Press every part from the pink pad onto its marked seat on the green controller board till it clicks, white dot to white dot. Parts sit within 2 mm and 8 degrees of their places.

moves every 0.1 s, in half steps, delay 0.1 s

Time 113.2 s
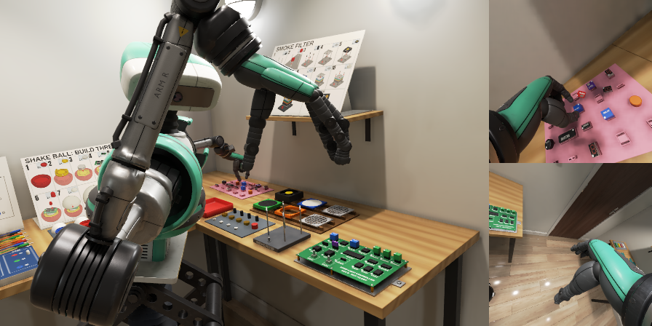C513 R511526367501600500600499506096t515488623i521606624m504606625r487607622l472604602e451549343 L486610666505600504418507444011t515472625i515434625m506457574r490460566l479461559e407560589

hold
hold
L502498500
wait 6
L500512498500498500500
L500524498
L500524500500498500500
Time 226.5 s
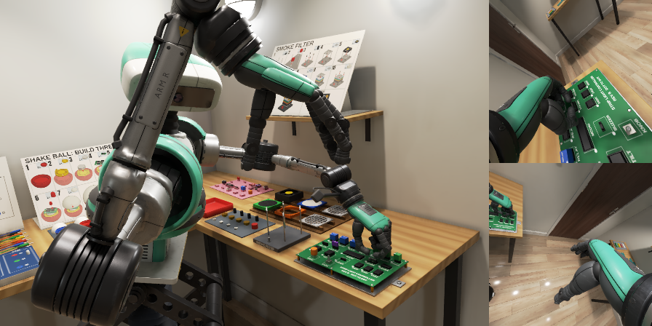C513 R511526367501600500600499506096t515488623i521606624m504606625r487607622l472604602e451549343 L569614460504600495437507577002t517466606i518442608m507456574r490460566l479461560e509563554

Lt500497500
Lt500497500i500501500
L500504500t500500499i500502499e502494500
L500506500t501498498i501504498m500500498r500499498l500499498
L498510500t500501500i500500499m499500500r500499500l501500500
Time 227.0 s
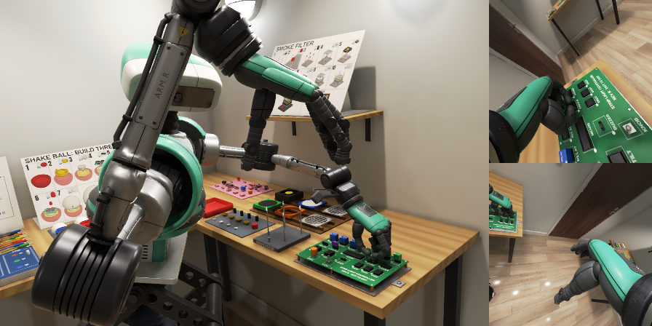C513 R511526367501600500600499506096t515488623i521606624m504606625r487607622l472604602e451549343 L569615461504600495437507577000t518463605i519445607m507456573r490460565l479461559e509563554

L498514500t500498500i500501500
L498516502t500499501i500498501r500500501l500500501
L498516502m500500501
L500518502t500500501i500501500
L500520502t500498500i500503499m500500498r500500498l500500498
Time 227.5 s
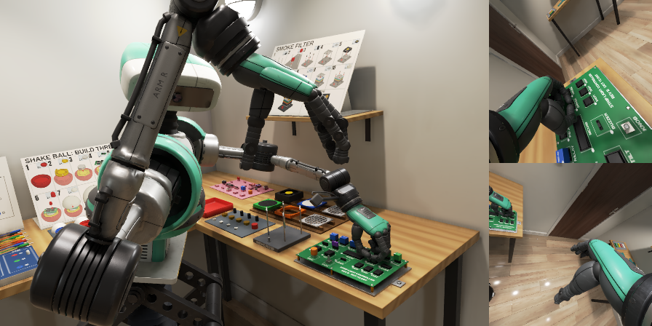C513 R511526367501600500600499506096t515488623i521606624m504606625r487607622l472604602e451549343 L569616461505600494437508577000t518462605i519445607m506456574r490459566l479461560e509563555

Lt501496498i501505498m500500497r500500497
L500520502t501496499m500500497r500500497l501500497
Lm500500497r500500497
Lm500500497r500500497l501499498
Lm500500497r500500497l501499498
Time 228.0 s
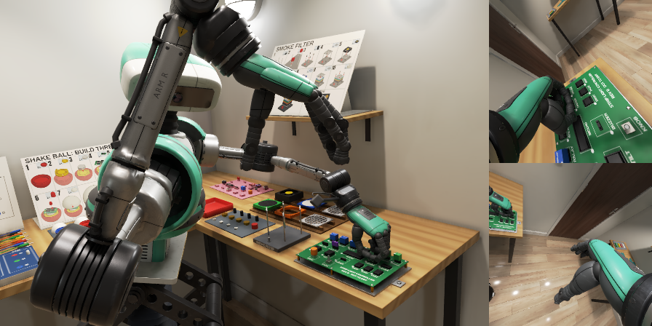C513 R511526367501600500600499506096t515488623i521606624m504606625r487607622l472604602e451549343 L569617461505600494437508577000t518460603i520448604m506456569r490459561l479460556e509564555

L498518502
L498520502m500500497r500500497l500500498
hold
Lm500500497r500499497l500500498
hold
Li499501501m500499498r499499499l500499499
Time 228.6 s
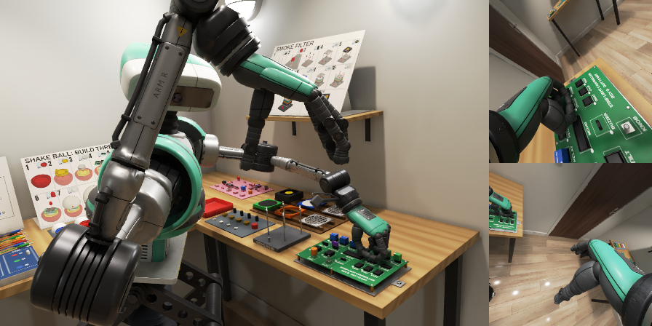C513 R511526367501600500600499506096t515488623i521606624m504606625r487607622l472604602e451549343 L569617461505600494437508577000t518460603i520448604m506456564r491459557l479460552e508564555

hold
Lm500499499r499499499l500499499
L500516502t501499501
L500504502t500501502i499498502m500500502r500500501l500500501
L502490500t500505503i499494503m500503505r500501504l501503503
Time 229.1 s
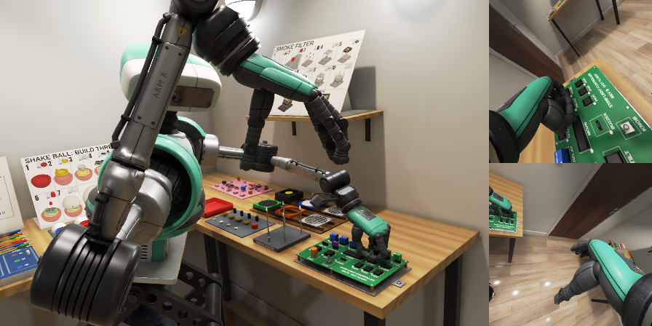C513 R511526367501600500600499506096t515488623i521606624m504606625r487607622l472604602e451549343 L569617461504600494437507577000t518460603i520448604m506455563r490458556l478458551e509564555

L502476500t500507503i499491503m500501509r500502508l501502505
L500462500t500506502i499493502r500501505l500501504
L498440504m500499505
L496422512502496500500t500503500i499498500r500500502l500500502
L488422542502488502500t500507500i499494499m500500502e488458538
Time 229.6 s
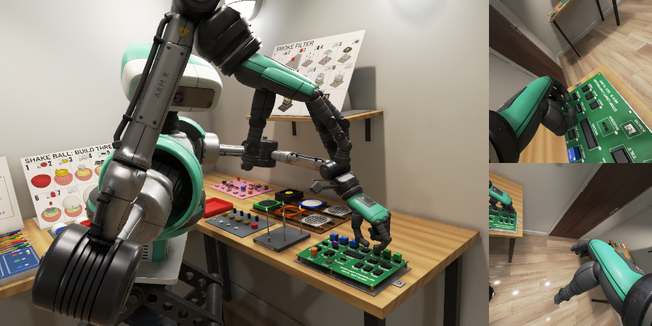C513 R511526367501600500600499506096t515488623i521606624m504606625r487607622l472604602e451549343 L569607461504600495437507577004t518467606i518439608m506456573r490460563l478461557e509561555

L478430576500482502500r500500502l501500502e470460566
L470438600500476502500r500500502e454468582
L466442610500474502500i500499500e444474584
L466446614500472502500l500500501e436474580
L464454616502472504500e428478576
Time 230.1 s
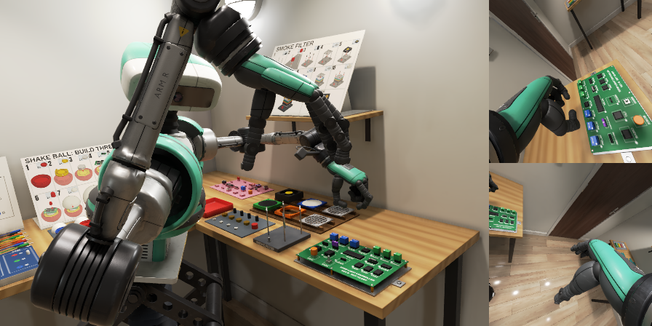C513 R511526367501600500600499506096t515488623i521606624m504606625r487607622l472604602e451549343 L562588485505600495422507563014t518473606i517433607m506456574r490460566l479461559e500551573

L459472618502472504500e418484572
L457488620500470504500e406490568
L453498622500470504500e396492562
L451502622500472502500e386490554
L449502620502472502500
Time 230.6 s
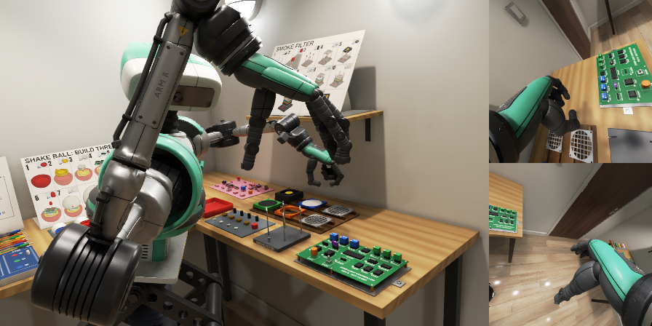C513 R511526367501600500600499506096t515488623i521606624m504606625r487607622l472604602e451549343 L550583521504600496407505537014t518473606i517433607m506456574r490460566l478461560e470547595

L445500620502472504500
L443502618500472504500
L443502618500474502500
L441502618502474502500
L438500614502474502500e384488484
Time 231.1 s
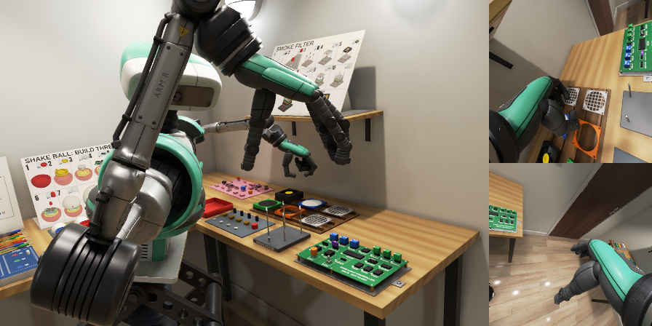C513 R511526367501600500600499506096t515488623i521606624m504606625r487607622l472604602e451549343 L535583553504600498401504512014t518473606i517433607m506456574r490460566l478461560e436542600

L434500612500476502500e384494474
L432500610500476502500e390496466
L428500606500476502500e398494458
L422500602500476502500e410498452
L422500602502478502500
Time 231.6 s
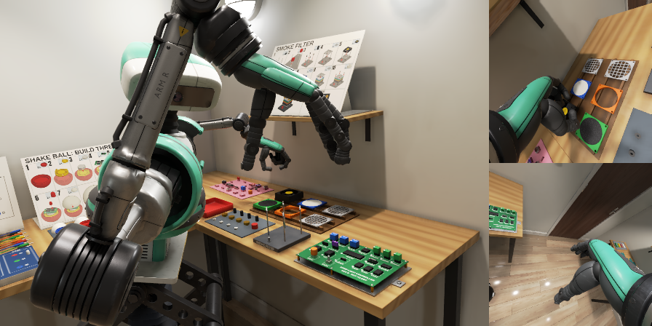C513 R511526367501600500600499506096t515488623i521606624m504606625r487607622l472604602e451549343 L518583580504600498400504491014t518473606i517433607m506456574r490460566l478461560e411541593

L422500602502478502500
L424500604500476502500
L428500606500478502500e456508462
L438502612500478502500e476510478
L452510616500478502500e492506494
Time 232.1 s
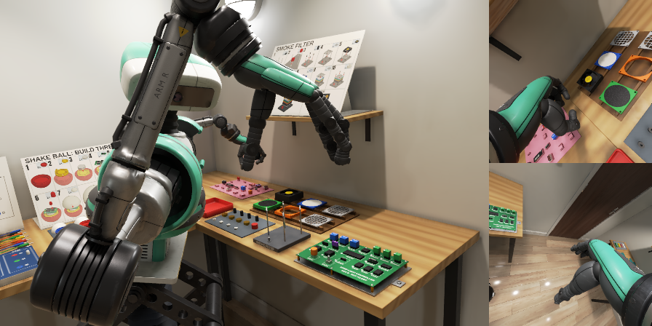C513 R511526367501600500600499506096t515488623i521606624m504606625r487607622l472604602e451549343 L496583612503600499405503468014t518473606i517433607m506456574r490460566l478461560e392542579

L476524616502480500500e514502514
L504542612502480500500e536502534
L532558602502480502500e556504548
L556566590502482502500
L574570574502482500500
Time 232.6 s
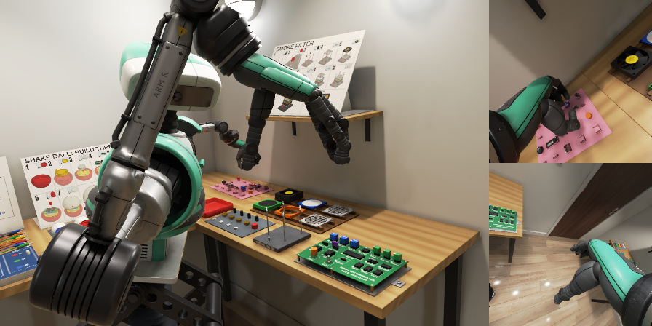C513 R511526367501600500600499506096t515488623i521606624m504606625r487607622l472604602e451549343 L499596641502600499413502451014t518473606i517433607m506456574r490460566l478461560e403543589

L580572558504484500500
L560572534504488500500
L532570514
L512554502
L506534498
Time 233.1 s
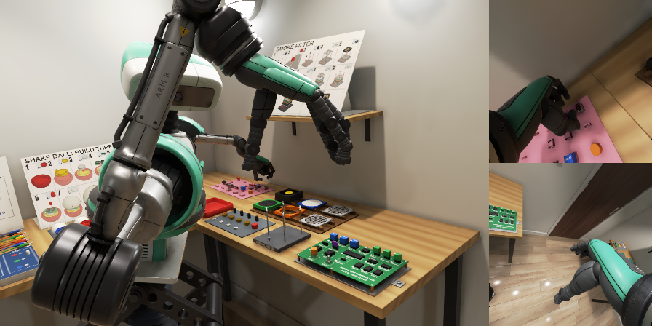C513 R512526367501600500600499506096t515488623i521606624m504606625r487607622l472604602e451549343 L511613650502600500417502444014t518473606i517433607m506456574r490460566l478461560e418544596

L502516498
hold
L500500498502500500500
hold
L500500500
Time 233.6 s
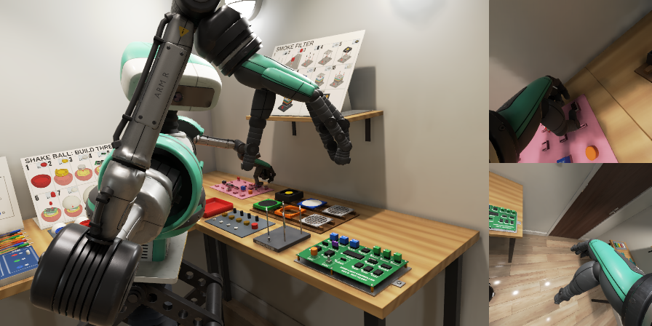C513 R511526367501600500600499506096t515488623i521606624m504606625r487607622l472604602e451549343 L511616650502600502417503444014t518473606i517433607m506456574r490460566l478461560e419544596

hold
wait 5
L500506500
L500510500
L500512500
L500512500
